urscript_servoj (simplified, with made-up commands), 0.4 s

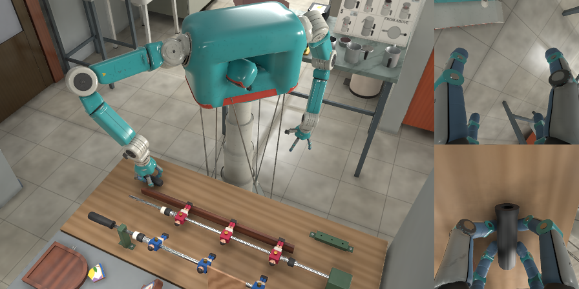R joints 39 91 -98 121 -113 36 138, 182 -435 838, -11 13 -99, 5 99 12, 35, tips 0 -23 122, 25 0 122, 0 25 121, -23 0 122. L joints -27 35 -44 77 -154 50 -116, -69 358 588, -33 0 -94, -75 -61 27, 126, tips 0 73 123, 73 0 123, 0 -73 123, -73 0 123. Torso joints 569. Base. Camera 1241 -458 2032, -68 19 -70, 29 96 -1
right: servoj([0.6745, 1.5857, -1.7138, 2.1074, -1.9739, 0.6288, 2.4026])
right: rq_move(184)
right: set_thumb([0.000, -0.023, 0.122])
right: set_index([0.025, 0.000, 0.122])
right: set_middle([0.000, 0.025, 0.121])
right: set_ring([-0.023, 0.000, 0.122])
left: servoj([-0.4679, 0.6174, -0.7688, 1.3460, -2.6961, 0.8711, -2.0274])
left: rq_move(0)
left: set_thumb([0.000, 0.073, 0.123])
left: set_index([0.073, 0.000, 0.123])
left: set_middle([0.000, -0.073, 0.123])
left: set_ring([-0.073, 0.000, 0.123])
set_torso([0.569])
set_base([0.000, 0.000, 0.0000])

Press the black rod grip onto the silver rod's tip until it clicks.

right: servoj([0.7203, 1.6932, -1.7042, 2.1777, -1.9226, 0.6568, 2.1172])
right: rq_move(214)
right: set_thumb([0.000, 0.003, 0.107])
right: set_index([-0.011, 0.000, 0.098])
right: set_middle([0.000, -0.011, 0.099])
right: set_ring([0.012, 0.000, 0.098])
set_base([0.000, 0.000, 0.0001])
